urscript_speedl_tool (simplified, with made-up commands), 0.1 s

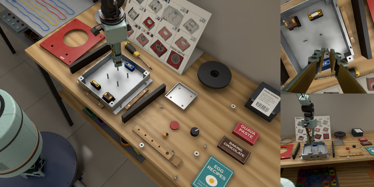R -104 863 739, 0 100 0, -31 0 95, 17. Base. Camera 947, 0 84 55, 100 0 0

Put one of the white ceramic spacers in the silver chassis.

speedl(in_tool([0.000, 0.000, 0.000, 0.00, 0.00, 0.00]), a=5)
rq_move(241)
set_base([0.000, 0.000, 0.00])
